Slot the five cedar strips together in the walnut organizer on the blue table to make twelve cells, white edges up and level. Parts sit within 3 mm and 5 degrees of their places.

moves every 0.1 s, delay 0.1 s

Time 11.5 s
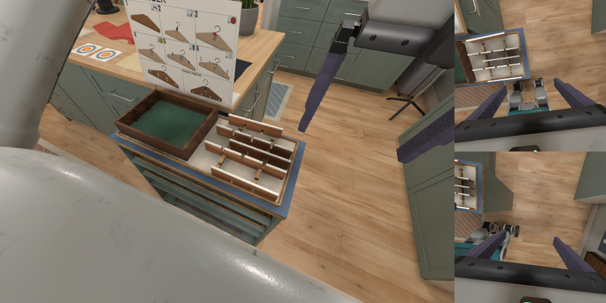C554 R610536246500600500590500457128e608487173 L545548290500600500590500457128e473492310 E525554

hold
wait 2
L498507503500493500460
L496514506500487500460
L495517508500483500460
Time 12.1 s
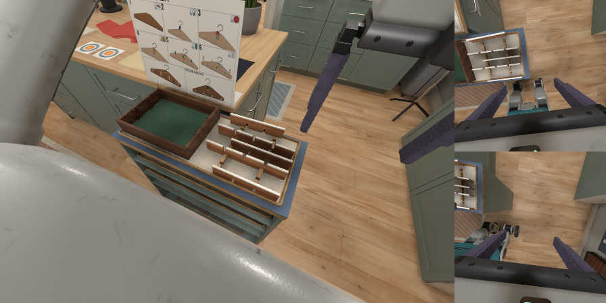C554 R610536245500600500590500456128e608487173 L545549290500600500592500460128e473492311 E526554

L495517508500482500500
L495518508500482500460
L495518508500482500460
L495518508500482500460
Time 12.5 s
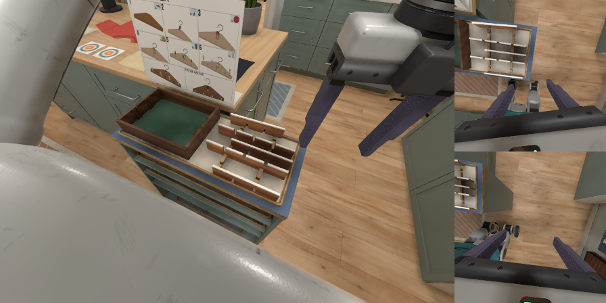C554 R610536245500600500590500456128e608487173 L543557294500600500599500485088e471494313 E526554

L495518508500482500460
L495518508500482500460
L495518508500483500465e494501503
L495518508500483500500
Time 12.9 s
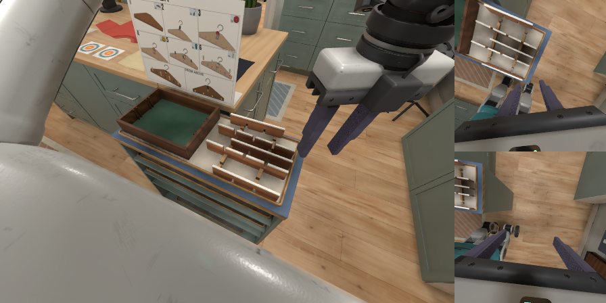C554 R610536245500600500590500456128e608487173 L541566298500600500599500516048e467496316 E526554

L495518508500482500500
L494518508500482500500
L495518508500482500500
L495518508500482500500
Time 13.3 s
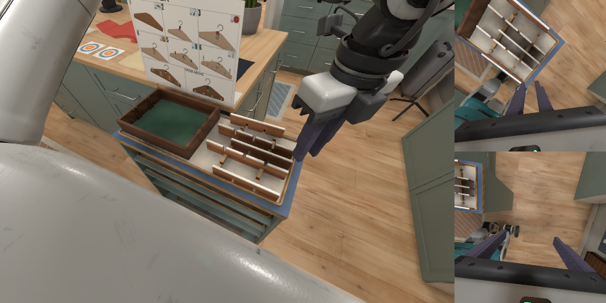C554 R610536245500600500590500456128e608487173 L538573301500600500592500539026e466497317 E526554

L495518507500482500500
L495518507500482500500
L495518508500482500500
L495518508500482500500
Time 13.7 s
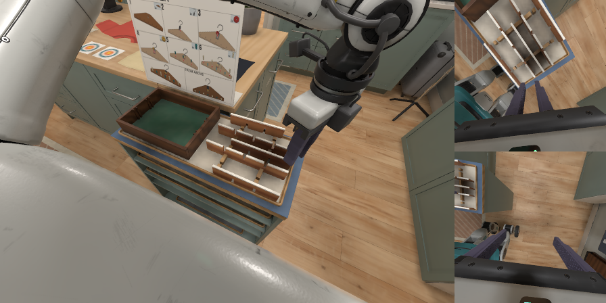C554 R610536245500600500590500456128e608487173 L536581304500600500578500563026e464499319 E526554

L495518508500482500500e497500501
L495518508501483500500e498501501
L495517508501483500500e498503502
L495518507500486500500
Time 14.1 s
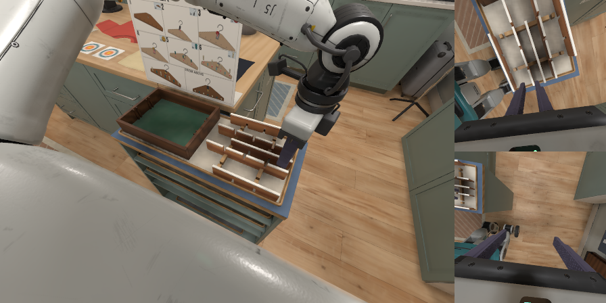C554 R610536245500600500590500456128e608487173 L534590308500600500556500583026e463501320 E526554

L496516506500491500500
L497510504500495500500
hold
hold
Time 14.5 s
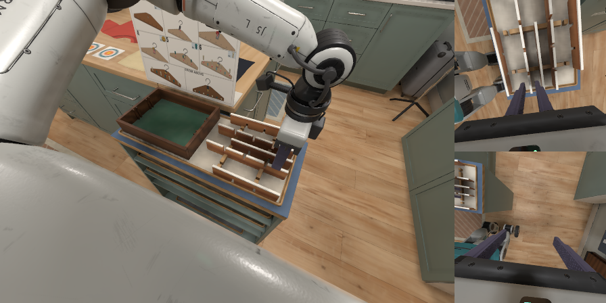C554 R610536245500600500590500456128e608487173 L532595310500600500545500589026e463502321 E526554

hold
hold
L501508499
L502517498
L502521498
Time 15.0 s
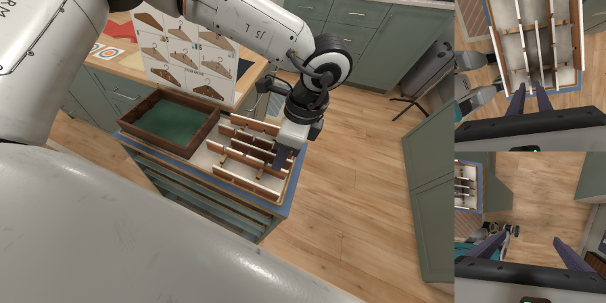C554 R610536245500600500590500456128e608487173 L533599310500600500545500589026e464504321 E526554

L501520499
L500517499500500499500
L500512500
L500506500
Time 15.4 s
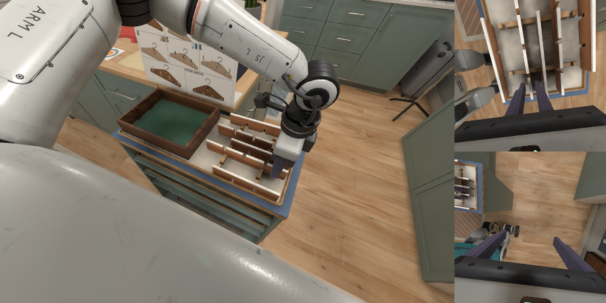C554 R610536245500600500590500456128e608487173 L533605309500600500545500589026e465507322 E526554

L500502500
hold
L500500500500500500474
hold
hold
